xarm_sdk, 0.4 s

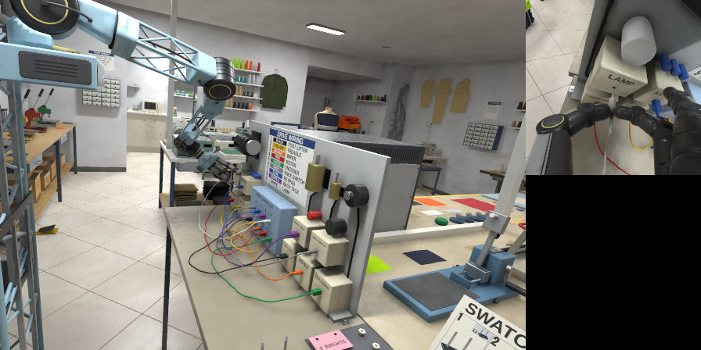R 709 387 171, 74 -25 -62, 3 -91 41, 4, tips 0 -16 160, 30 92 177, 0 11 162, -30 92 177. Base. Camera 230 -982 565, 43 87 -24, 90 -41 11
arm.set_servo_cartesian([708.6, 387.1, 170.8, 146.9, -41.9, 25.7])
arm.set_gripper_position(23)
arm.move_thumb(0.0, -16.4, 159.9)
arm.move_index(30.3, 91.9, 177.2)
arm.move_middle(0.0, 10.9, 161.8)
arm.move_ring(-30.3, 91.7, 177.3)
base.move(0.0, 0.0, 0.0)

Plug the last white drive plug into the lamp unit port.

arm.set_servo_cartesian([715.9, 387.1, 171.4, 146.9, -41.9, 25.2])
arm.set_gripper_position(0)
arm.move_thumb(0.0, -5.4, 152.9)
arm.move_index(30.3, 93.4, 176.6)
arm.move_middle(0.0, -6.0, 150.8)
arm.move_ring(-30.3, 93.8, 176.7)
